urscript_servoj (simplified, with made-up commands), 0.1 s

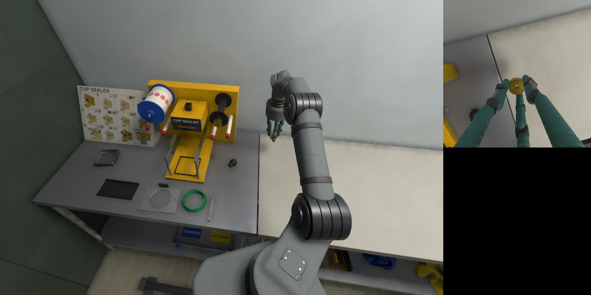R joints 55 -41 59 50 -29 81 139, 635 -285 130, 2 -11 -99, 9 -99 11, 35. Torso joints 774. Base. Head -15 47. Camera 17 148 808, 66 -17 -73, -26 -97 0
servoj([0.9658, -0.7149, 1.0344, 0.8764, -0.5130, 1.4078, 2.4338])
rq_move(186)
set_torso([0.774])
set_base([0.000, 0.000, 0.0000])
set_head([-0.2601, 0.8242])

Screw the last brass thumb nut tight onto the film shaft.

servoj([0.9383, -0.7846, 0.9125, 0.9501, -0.6167, 1.4612, 2.4620])
rq_move(203)
set_base([0.000, 0.000, 0.0001])
